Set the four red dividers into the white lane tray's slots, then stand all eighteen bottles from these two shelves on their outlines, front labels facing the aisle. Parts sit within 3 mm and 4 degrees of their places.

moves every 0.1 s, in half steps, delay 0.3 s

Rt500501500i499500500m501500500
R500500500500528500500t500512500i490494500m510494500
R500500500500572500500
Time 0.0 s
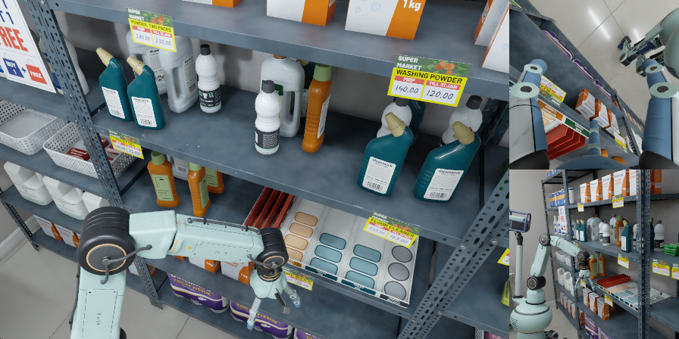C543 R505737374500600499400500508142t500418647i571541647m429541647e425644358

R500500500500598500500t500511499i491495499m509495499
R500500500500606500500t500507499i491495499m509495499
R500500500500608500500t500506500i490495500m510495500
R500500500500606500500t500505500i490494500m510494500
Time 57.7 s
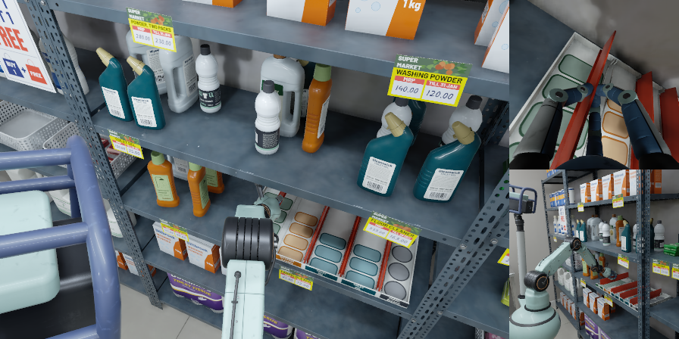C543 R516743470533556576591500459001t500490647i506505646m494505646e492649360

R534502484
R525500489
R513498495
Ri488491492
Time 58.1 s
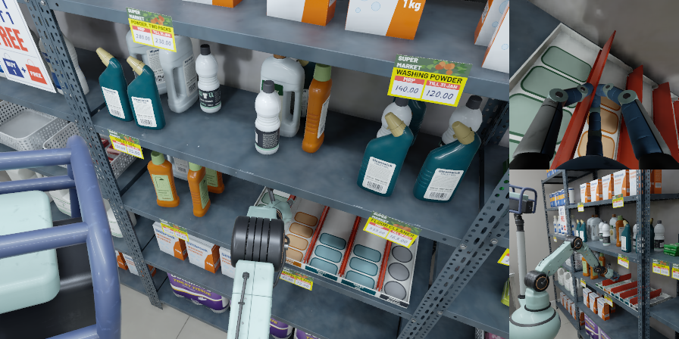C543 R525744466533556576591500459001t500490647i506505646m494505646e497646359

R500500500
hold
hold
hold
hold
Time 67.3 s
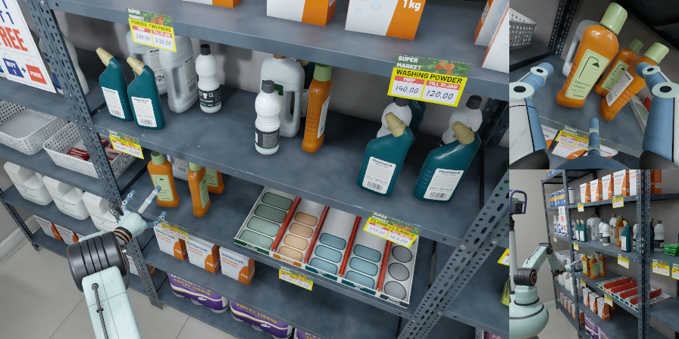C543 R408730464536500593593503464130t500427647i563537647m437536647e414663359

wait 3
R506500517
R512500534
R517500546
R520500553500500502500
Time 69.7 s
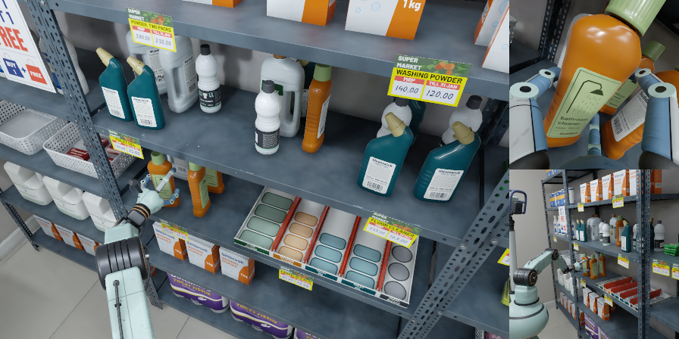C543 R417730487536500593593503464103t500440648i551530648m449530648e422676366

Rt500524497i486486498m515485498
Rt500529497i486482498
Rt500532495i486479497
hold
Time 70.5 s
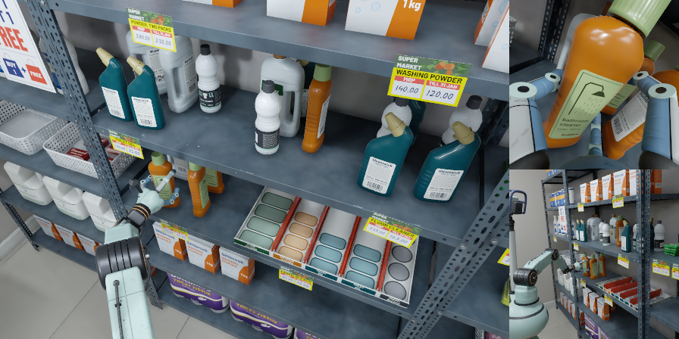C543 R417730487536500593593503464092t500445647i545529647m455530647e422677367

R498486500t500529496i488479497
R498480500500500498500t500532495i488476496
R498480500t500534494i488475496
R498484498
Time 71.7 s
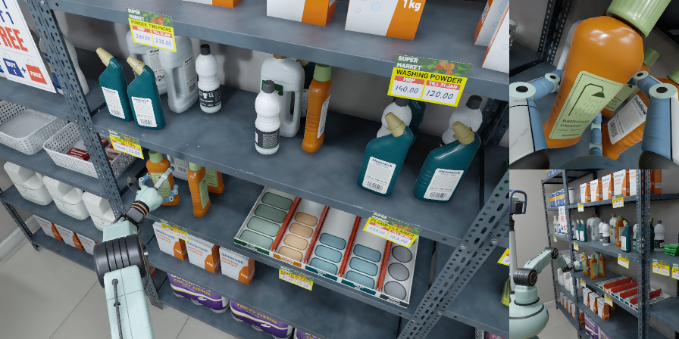C543 R417726487536500593593501464091t500446646i545529646m457530647e422673366

R559480420500508500500
R564482429500508500500
R575484440500510502500
R584486453502510502500
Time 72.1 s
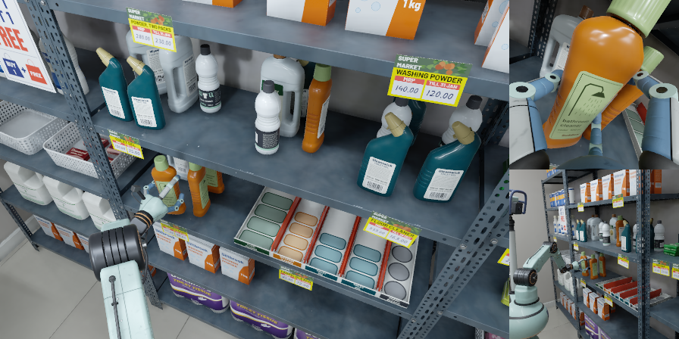C543 R426723472539500592592501461091t500446646i545529646m457530647e424660363

R594486464502510500500
R603486475500510500500
R609486482500510500500
R608486486500508502500
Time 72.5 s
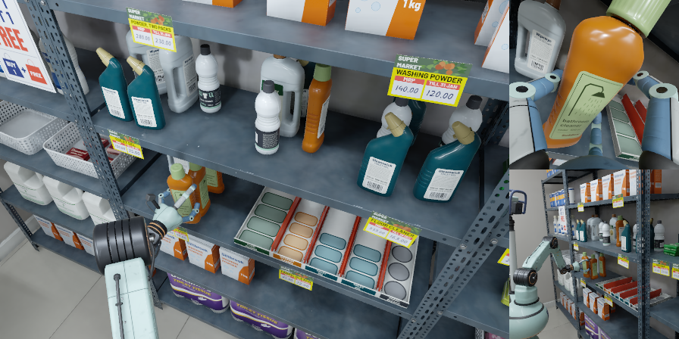C543 R442720460544499590590502456091t500446646i545529646m457530647e431649359

R606486489500508502500
R608484490500510500500
R608484490500510500500
R608484492502508500500
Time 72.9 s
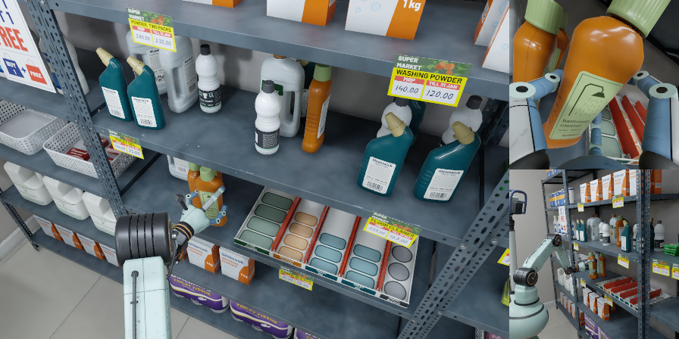C543 R466717456549500587587502451091t500446646i545529646m457530647e443644359

R608486492502508500500
R608486490500508502500
R604486491500508502500
R600488491500508500500
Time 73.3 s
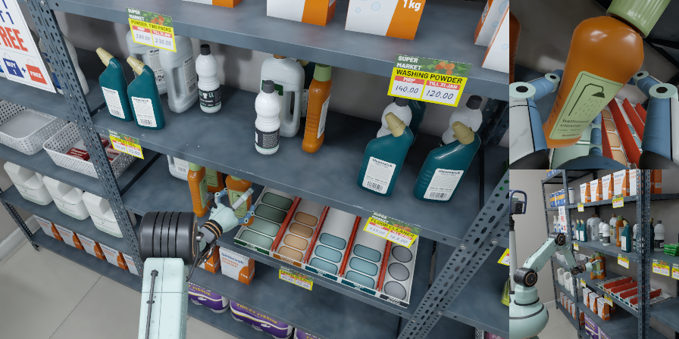C543 R490715454555499584584502445091t500446646i545529646m457531647e456641358

R589492492500508500500
R583494493502506500500
R579498495502506500500
R577502496500506502500
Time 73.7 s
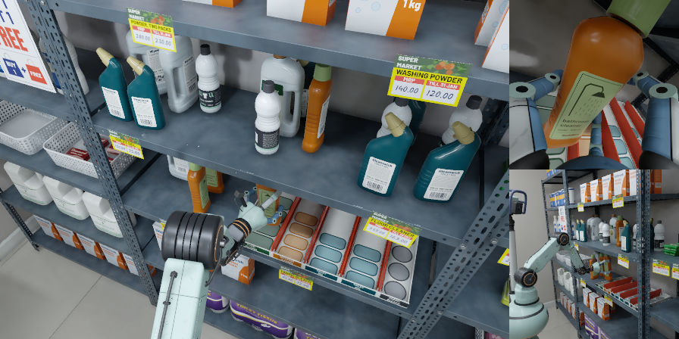C543 R513712451560500580580502440091t500446646i545529646m457531647e467640356

R569510497500506502500
R558518500500506500500
R545526511
R535530526500502500500
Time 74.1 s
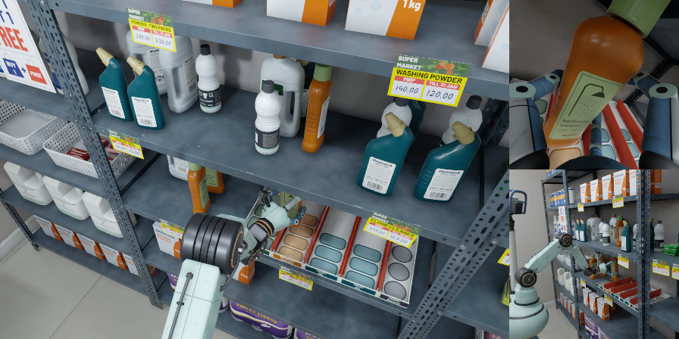C543 R531713451563500577577503437091t500446646i545529646m457531647e476641355

R530534541
R524534553
R521528549
R516520536
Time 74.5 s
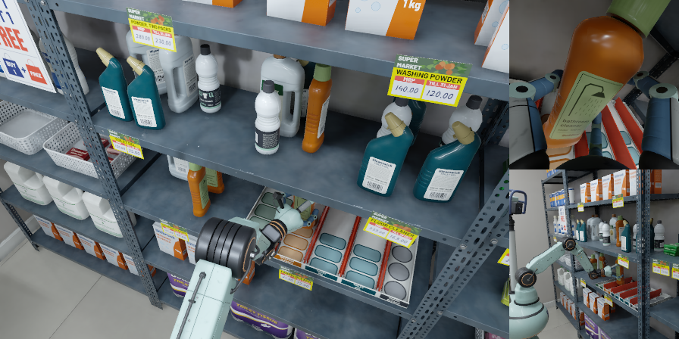C543 R541719454565500576576502435091t500446646i545529646m457531647e482649358

R508508519
hold
hold
hold
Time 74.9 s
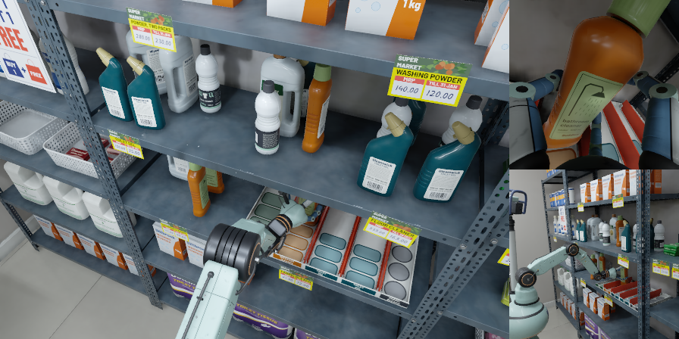C543 R545725464566500575575502434091t500446646i545529646m457531647e484660363

hold
hold
hold
R502504504502500502500
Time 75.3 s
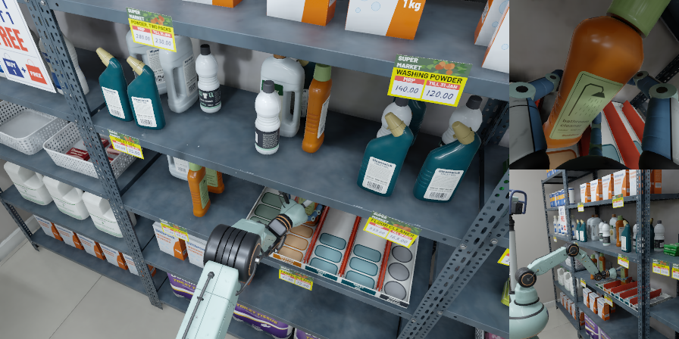C543 R545725464565500576576502435091t500446646i545529646m457531647e484661363

R503510508
R503514508
R502512504502500500500
R500508500
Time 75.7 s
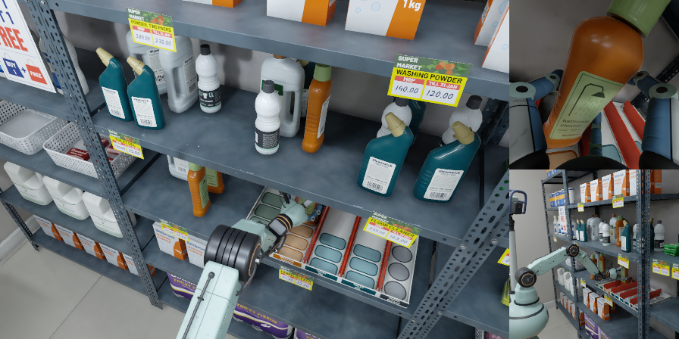C543 R546726465565500576576503435091t500446646i545529646m457531647e485661363

hold
R500496500
hold
hold
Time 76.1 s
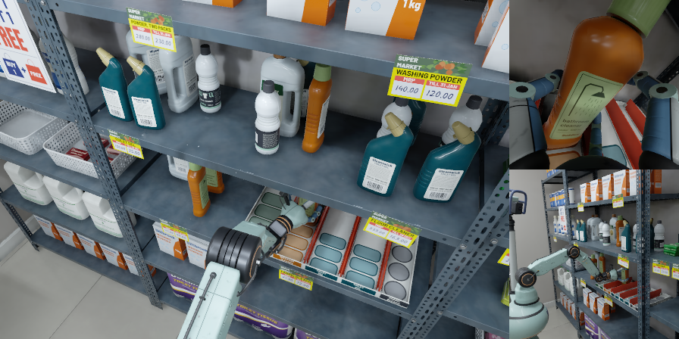C543 R546729466565500576576504435091t500446646i545529646m457531647e485665364

hold
hold
R500496498
hold
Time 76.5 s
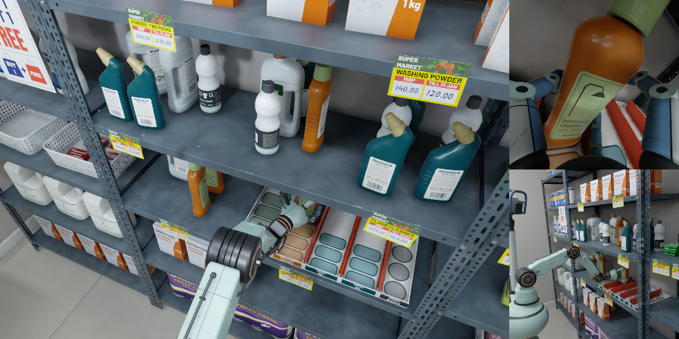C543 R546729466565500576576504435091t500446646i545529646m457531647e485665364

hold
hold
Rt500485500i511506501m489506501
Rt500481498i510506501m490506501
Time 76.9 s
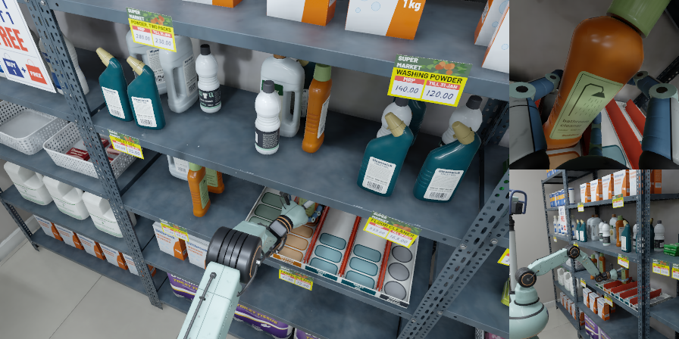C543 R546729466565500576576504435091t500446646i545529646m457531647e485665364

Rt500477496i512507500m488507500
Rt500483497i513508498m490506499
R500504500t500497501i509504500m492504500
Rt500506503m492501500
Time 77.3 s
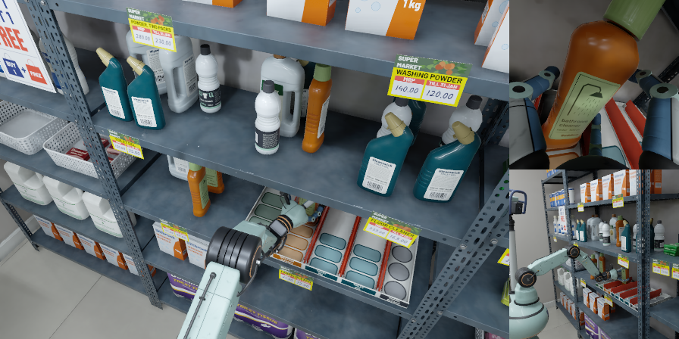C543 R546728466565499576576504435112t500432645i552533647m449535648e485665364

Rt500509503i505500501m492500500
Ri505501500m492501499
Ri506502500m494501499
Rt500501500
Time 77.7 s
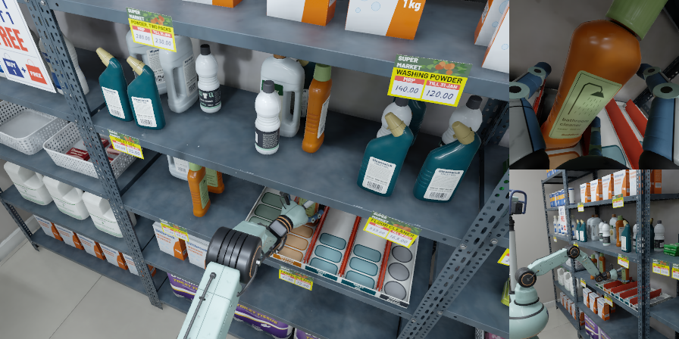C543 R546728466565499576576504435131t500427646i563538647m438539648e485665364

Ri502501500
Rm499500500
hold
hold
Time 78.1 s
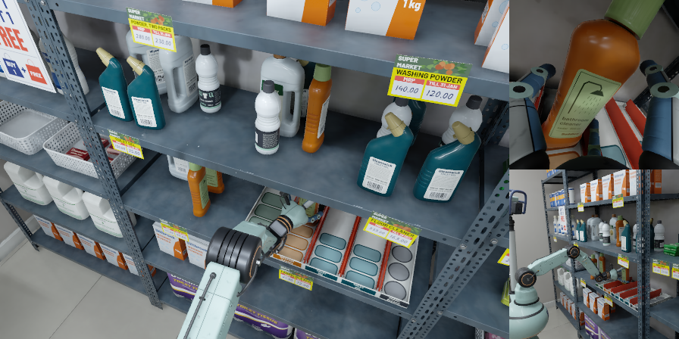C543 R546728466565500576576504435137t500431647i570540647m432540647e485665364

hold
R486500482t500496500i496498500m504498500
R470500461
R452498444500494500500t500497500
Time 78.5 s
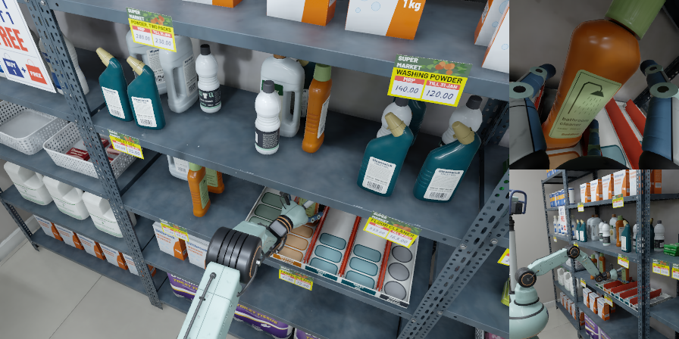C543 R546728466565500576576504435137t500431646i570540647m431540647e485665364

R439498437500488500500i497498499m503498499
R438500445500480500500t500502501i497498501m503498501
R443500455500472500500t500510502i488492503m513492503
R448500462500466500500t500502501i496498501m504497501
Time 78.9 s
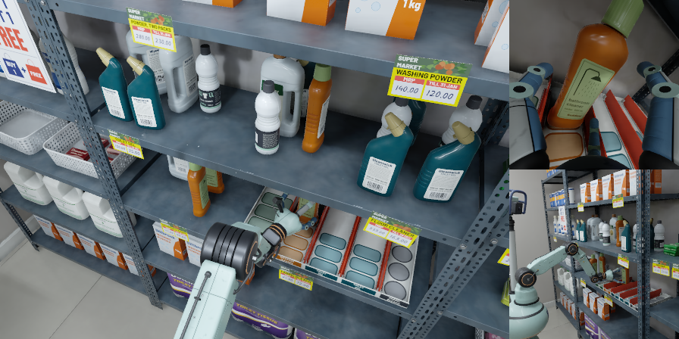C543 R538728457563500578578504437133t500427646i565538647m435538647e483659362

R451500468500464500500t500507501i489494501m511494501
R453498471500462500500t500494499i505503498m494504498
R453500473500462500500
R455500473500462500500
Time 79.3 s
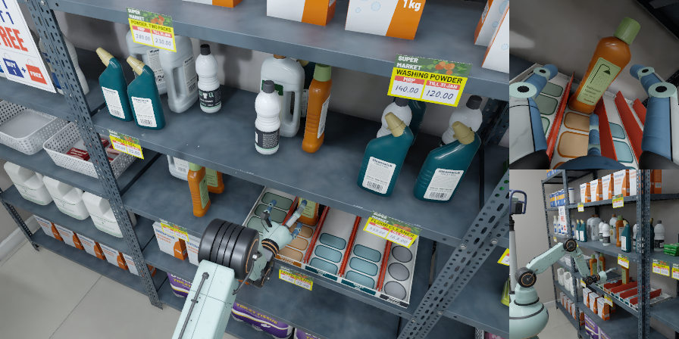C543 R525729447545500589589504455117t500432648i558533649m443533649e483650358

R455500473500462500500i504502499m496502499
R455500473500462500500
R455500473500464500500
R454500475502462500500
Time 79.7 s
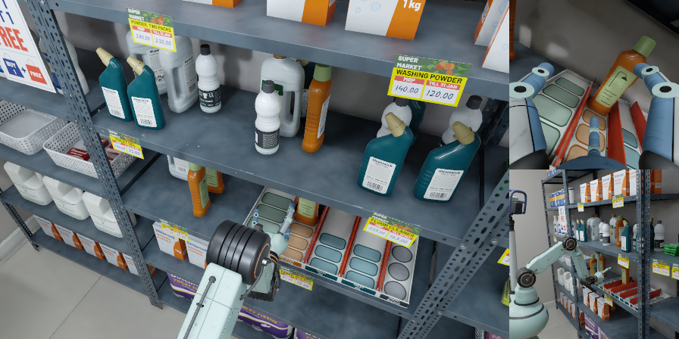C543 R514728441519500598598504481128t500427647i562536647m438536647e488647354

R454500475502462498500
R455502473500462498500
R453502473500462500500
R454502475500462500500
